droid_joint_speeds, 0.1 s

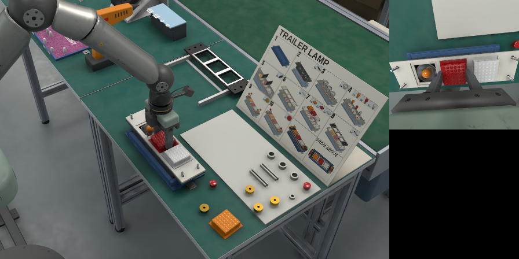R joints 16 39 -4 100 4 42 -22, 546 -174 72, 0 0 -100, -1 -100 0, 54. Torso joints 515. Base. Camera 39 -1030 1089, 42 58 -70, 81 -58 1

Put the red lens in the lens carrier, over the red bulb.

[0.01, 0.03, 0.00, 0.00, 0.00, -0.02, 0.00, 0.54, 0.000, 0.000, 0.000, 0.00]
